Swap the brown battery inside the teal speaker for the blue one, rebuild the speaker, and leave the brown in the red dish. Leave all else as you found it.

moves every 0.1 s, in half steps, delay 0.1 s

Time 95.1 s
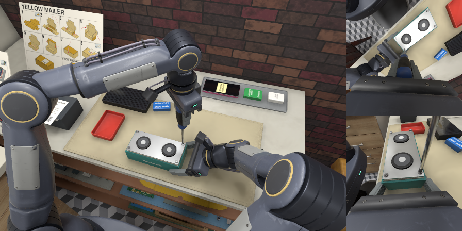C552 R494680348423558527533500594090e543584283 L501632354500600500446500584029e427579329

L498502501500386500500
L497502499500386500500
L497502499500388500500
L497502499500388500500
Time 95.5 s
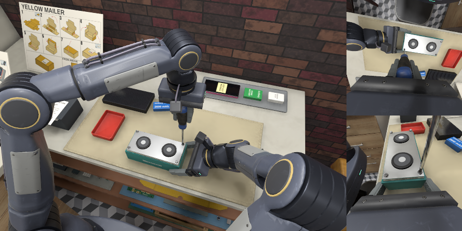C552 R494680348423558527533500594090e543584283 L501632354501600500401501515029e428577324

L497502499498388501500
L497502499500388500500
L497502499500388500500
L497502499500388500500e508496487
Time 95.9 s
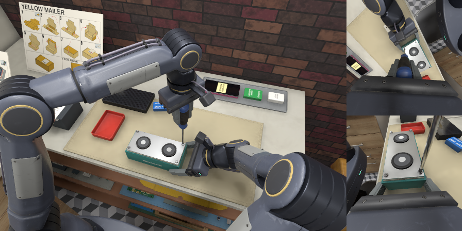C552 R494680348423558527533500594090e543584283 L501632354500600500423500436029e430575320

L497502499500390500500
L496502498500390500500
L498502497500386500500
L498500497500396500500
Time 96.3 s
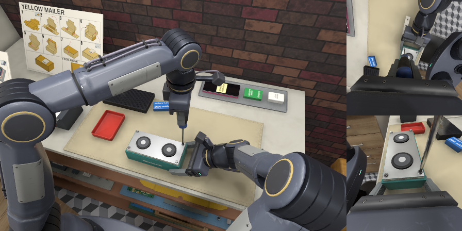C552 R494680348423558527533500594090e543584283 L501632354500600500495500400029e432574316

L499492498500434500500
L499486498500484500500
L499488498500542500500
L497494499500588500500
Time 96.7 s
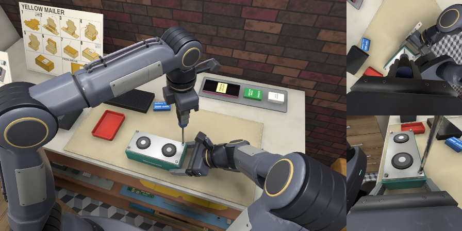C552 R494680348423558527533500594090e543584283 L501631354500600500520500402029e433574314

L497496499500606500500
L499498498502610499500
L499500498502610499500
L499498498500608500500
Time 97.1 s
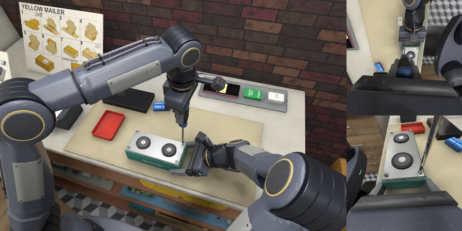C552 R494680348423558527533500594090e543584283 L501631354500600500441500419029e431575318

L499498498498608501500
L499498498500610500500
L499498498500610500500
L499498498500610500500e491510526
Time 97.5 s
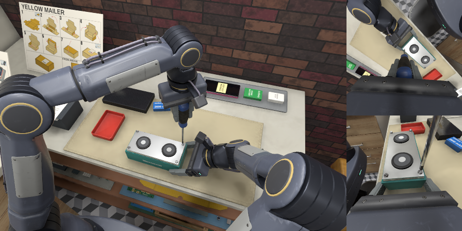C552 R494680348423558527533500594090e543584283 L501630354500600500401500489029e430576322

L498500497500610500500
L498500497500610500500
L498498497500610500500
L499498498500610500500
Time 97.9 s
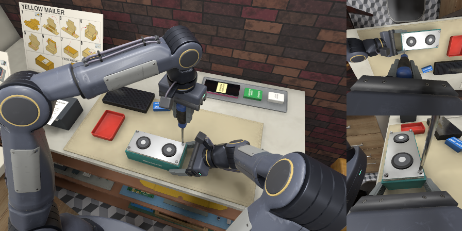C552 R494680348423558527533500594090e543584283 L501631354500600500426500567029e428578327

L496498498500608500500
L496498498500610500500
L496498498500610500500
L499500498500612500500
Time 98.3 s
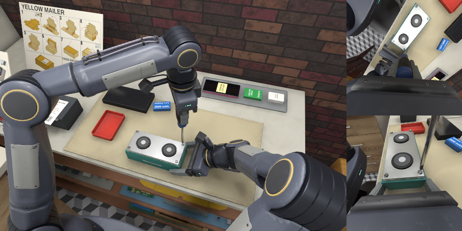C552 R494680348423558527533500594090e543584283 L501631354500600500489500599029e427579329

L499500498500610500500
L496498498500608500500
L496498498500608500500e494516523
L497498499500610500500
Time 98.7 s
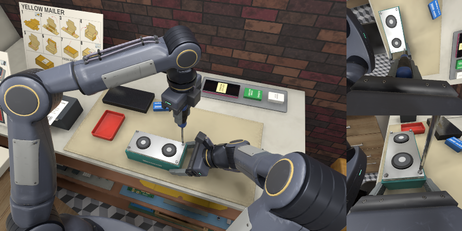C552 R494680348423558527533500594090e543584283 L501631354500600500566500575029e426581333

L498498501500610500500
L497498499500610500500
L497498499502610499500
L497500499499608498500
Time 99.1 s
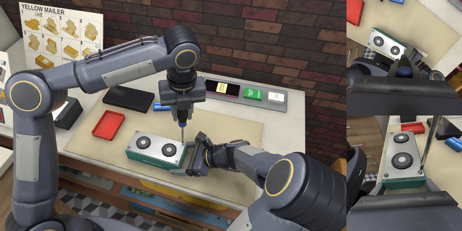C552 R494680348423558527533500594090e543584283 L501630354500600500600500500029e425585338

L497500499500610500500
L497498499500610500500e501522523
L499498498500610500500
L500500500500602500500
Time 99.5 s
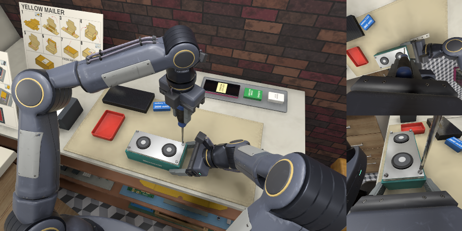C552 R494680348423558527533500594090e543584283 L501631354500600500568500426029e425588342

L499506498500564500500
L497512499500524500500
L497510499
hold
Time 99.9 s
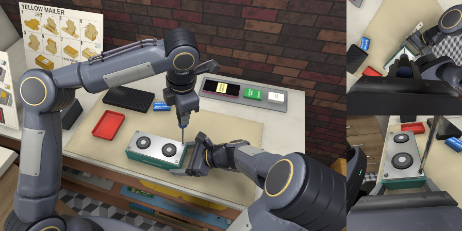C552 R494680348423558527533500594090e543584283 L501632354500600500534500406029e425591345

hold
L498502497500452500500
L498502497500406500500
L498502497500390500500
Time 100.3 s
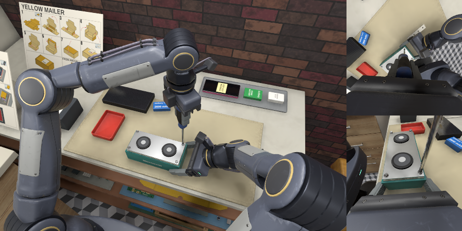C552 R494680348423558527533500594090e543584283 L501632354500600500563500423029e424589343

L498502497500388500500e500486486
L498502497500388500500
L499502498500386500500
L499502498500390500500
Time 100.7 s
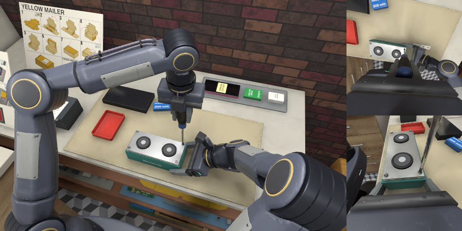C552 R494680348423558527533500594090e543584283 L501632354500600500599500485029e424586341

L499502498500388500500
L499502498500388500500
L499502498501390502500
L499500498501390502500
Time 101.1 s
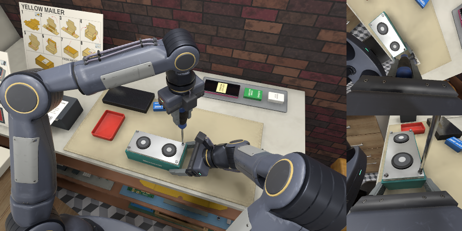C552 R494680348423558527533500594090e543584283 L501632354500600499578500563029e425583336

L499500498500386500500
L499500498500386500500
L499500498501388502500e507494485
L499500498500390500500
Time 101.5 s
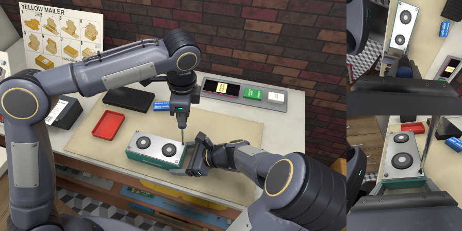C552 R494680348423558527533500594090e543584283 L501632354500600500504500600029e426580331

L498500501500390500500
L497500499500392500500
L497500499500390500500
L497500499500388500500
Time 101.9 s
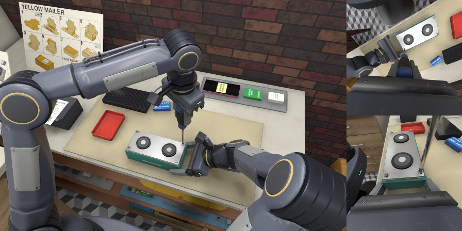C552 R494680348423558527533500594090e543584283 L501632354500600500428500570029e427578327

L497500499500392500500
L497500499500390500500
L497500499498390501500
L497500499498392501500
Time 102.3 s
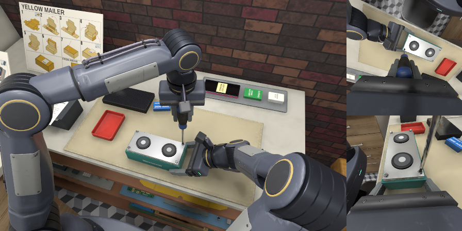C552 R494680348423558527533500594090e543584283 L501632354500600500401500484029e429576322

L497500499500388500500
L496500498500390500500
L496500498500390500500
L497500499500392500500
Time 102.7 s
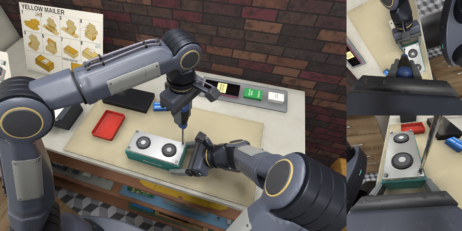C552 R494680348423558527533500594090e543584283 L501632354500600500446500416029e431575317

L497500499500390500500e509498489
L496500498500388500500
L496498498500398500500
L499492498500436500500
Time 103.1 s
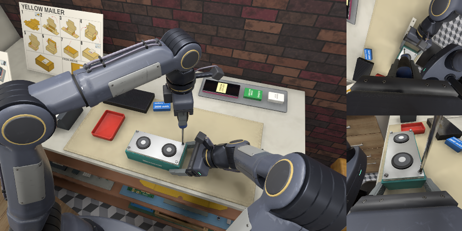C552 R494680348423558527533500594090e543584283 L501632354500600500516500401029e432574315

L499484498500486500500
L497488499500544500500
L497494499500588500500
L499498498500606500500
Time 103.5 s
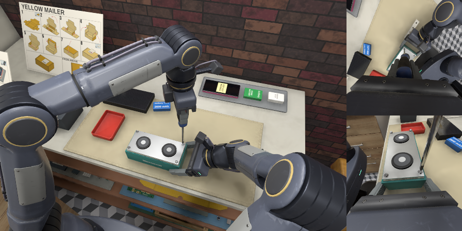C552 R494680348423558527533500594090e543584283 L501630354500600500500500400029e433574315

L500498500500608500500
L500498500500610500500
L499498498500610500500
L498498497500610500500
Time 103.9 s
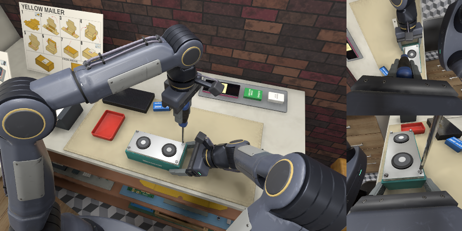C552 R494680348423558527533500594090e543584283 L501630354500600500426500433029e431575319

L498498497500608500500
L499498498500612500500
L499500498500610500500
L498500497499608498500
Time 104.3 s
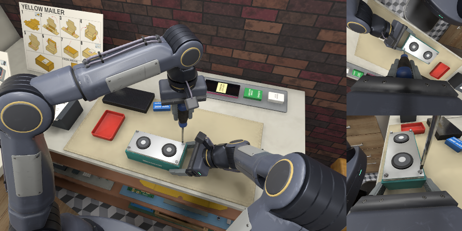C552 R494680348423558527533500594090e543584283 L501630354500600500400500510029e429577323

L498498497500610500500
L496498498500612500500
L499498498500610500500e494512526
L497498499500610500500
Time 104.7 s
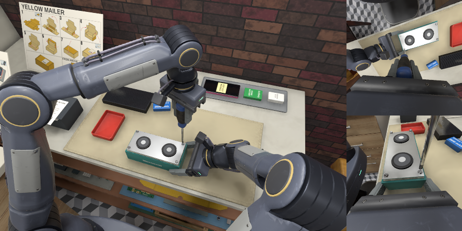C552 R494680348423558527533500594090e543584283 L501630354500600500432500574029e428578326

L496498498500612500500
L498498497500608500500
L496500498500612500500
L496500498500610500500
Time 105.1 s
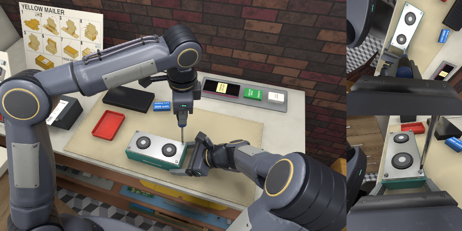C552 R494680348423558527533500594090e543584283 L501630354500600500509500600029e427580331

L497498499500612500500
L497498499500610500500
L497498499500608500500
L497498499502610499500
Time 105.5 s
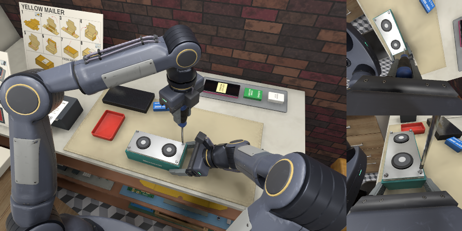C552 R494680348423558527533500594090e543584283 L501630354499600500580501559029e426582334

L497498499499610498500e495518525
L497500499500610500500
L497500499500610500500
L499498498500612500500
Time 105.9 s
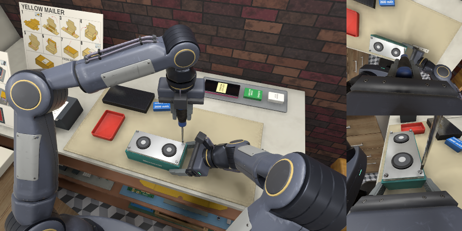C552 R494680348423558527533500594090e543584283 L501630354500600500598500479029e425585339

L498498501500610500500
L497498499500610500500
L499500498500600500500e501522523
L499506498500564500500
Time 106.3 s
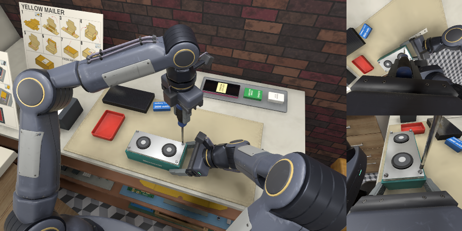C552 R494680348423558527533500594090e543584283 L501630354500600500544500410029e425590344

L497514499500524500500
hold
hold
hold
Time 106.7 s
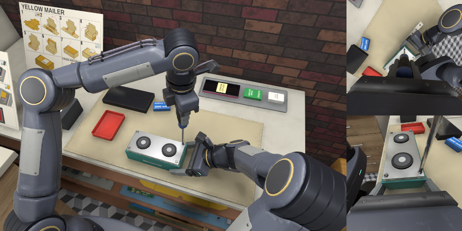C552 R494680348423558527533500594090e543584283 L501632354500600500534500406029e425591346

L499500498500456500500
L496500498500414500500
L498500497500398500500
L498500497500398500500
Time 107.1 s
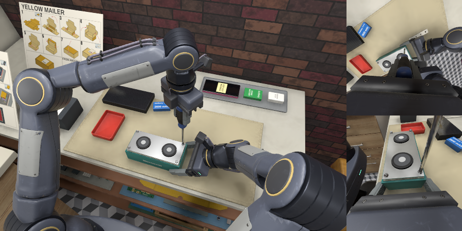C552 R494680348423558527533500594090e543584283 L501632354500600500570499428029e424589344

L498500497500400500500
L498500497500398500500
L499500498500398500500
L499500498500396500500
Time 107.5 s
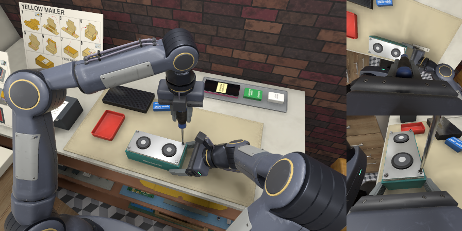C552 R494680348423558527533500594090e543584283 L501632354500600500600500496029e424585339

L499500498500396500500
L499500498500400500500e506494488
L499500498500400500500
R496500498 L499500498500400500500
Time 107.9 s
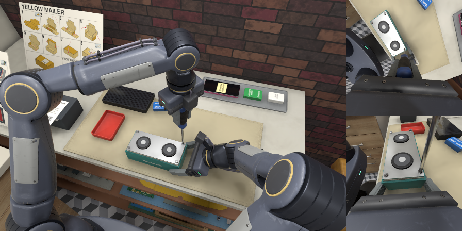C552 R494680348423558527533500594090e543584283 L501632354500600500574500567029e425583335

L499500498500398500500
L499500498500400500500
L499500498500396500500
L499500498498400501500
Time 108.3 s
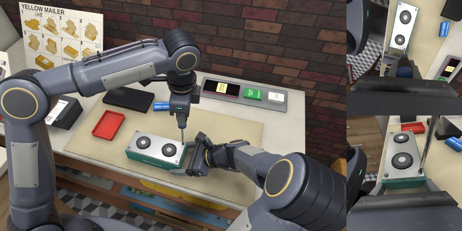C552 R494680348423558527533500594090e543584283 L501632354501600500506500600029e426580331

L498500501498398501500
L497500499500400500500
L497500499500396500500
L499500498500398500500
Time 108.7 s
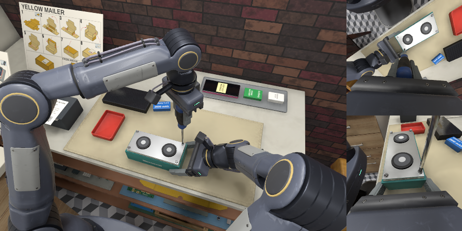C552 R494680348423558527533500594090e543584283 L501632354501600500434501575029e427578327

L497500499500400500500
L497500499500396500500
L497500499500398500500
L497500499498398501500e509498492
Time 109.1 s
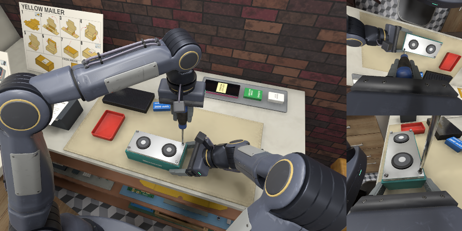C552 R494680348423558527533500594090e543584283 L501632354500600500400500507029e429576323

L497500499500400500500
L497498499500406500500
L496480498500442500500
L495464496500484500500
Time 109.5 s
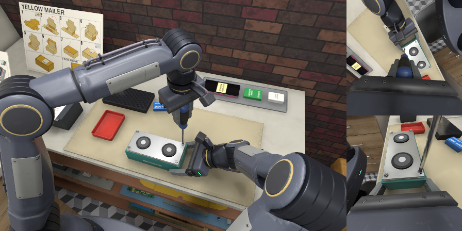C552 R494680348423558527533500594090e543584283 L501631354500600500421500439029e430575320

L493470490500516500500
L489484484500532500500
L485492481500536500500
L485496481500538500500
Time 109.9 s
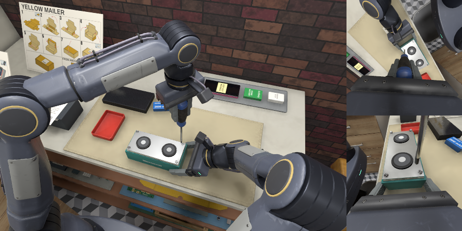C552 R494680348423558527533500594090e543584283 L500627352500600500412500452029e429575319

L488500482500538500500
L488500482500536500500
L486498480500536500500
L486498480500536500500
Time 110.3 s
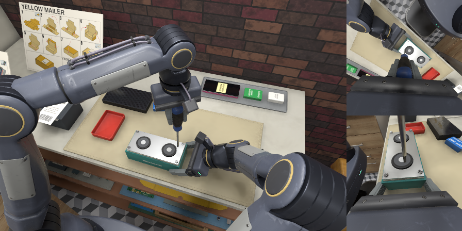C552 R494680348423558527533500594090e543584283 L497627348500600500402500482029e424573318

L486498480500538500500
L486500480500538500500
L485498481500536500500
L486498480500536500500
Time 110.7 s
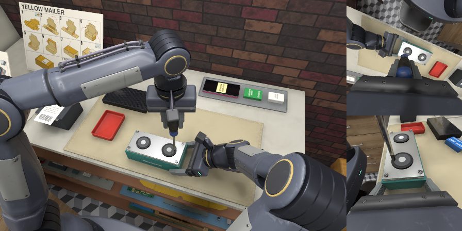C552 R494680348423558527533500594090e543584283 L494627344500600500401500510029e420572317

L486500480500536500500
L488498482500536500500
L488498482500534500500
L489500484500530500500
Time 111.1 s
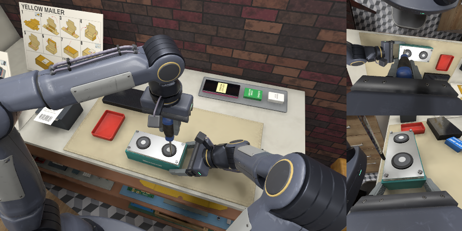C552 R494680348423558527533500594090e543584283 L492627340500600500407500537029e417571317

L492500491500518500500
hold
hold
hold
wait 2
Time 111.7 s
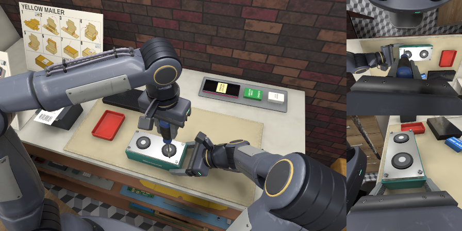C552 R494680347423558527533500594090e543584283 L491627339500600500410500544029e416571316

hold
L512506496499498498500
L524514496499496498500
L522518497500496500500
L515518497502496499500
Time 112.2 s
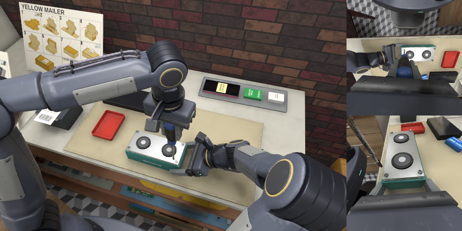C552 R494680347423558527533500594090e543584283 L495630338500600499409500542029e419572317

L506518498
L499514498
L497508499
hold
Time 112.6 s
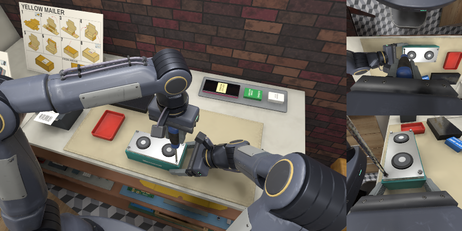C552 R494680347423558527533500594090e543584283 L496633338500600500409500542029e420572318

hold
L497502499500460500500
L497502499500418500500
L497502499500404500500
L497502499500402500500
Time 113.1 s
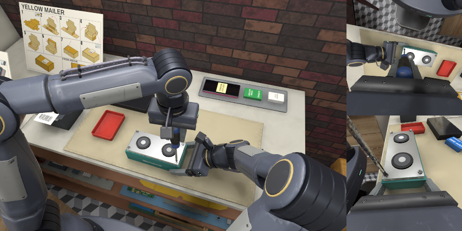C552 R494680347423558527533500594090e543584283 L496633338500600500401500513029e420572316

L497502499499402498500
L497502499499404498500
L499502498500404500500
L498502497500402500500
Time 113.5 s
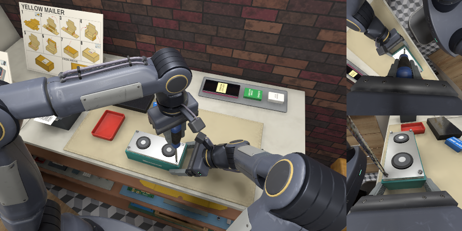C552 R494680347423558527533500594090e543584283 L496633339500600500423500436029e422571312

L498502497499404498500
L496502498499404498500
L498502497500402500500
L498502497500410500500
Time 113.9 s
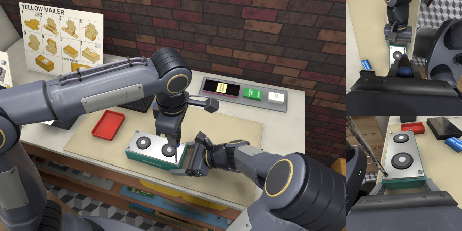C552 R494680347423558527533500594090e543584283 L495633339500600500476500403029e423570309

L499502498499444498500
L499502498499480498500
hold
hold
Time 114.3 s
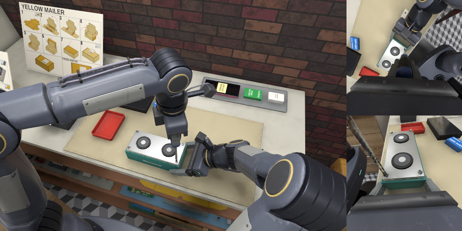C552 R494680347423558527533500594090e543584283 L495633339500600500519500402029e424569307

L499494498
L499488498499508498500
L499488498500546500500e493502515
L497494499502588499500
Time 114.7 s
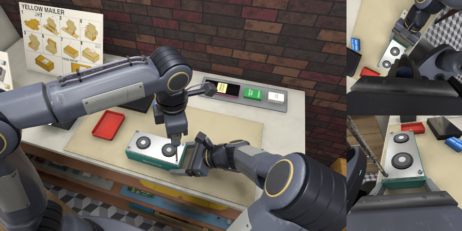C552 R494680347423558527533500594090e543584283 L496631338500600500505500400029e423570308

L497496499500608500500
L499498498500610500500
L499498498500608500500
L499498498500608500500
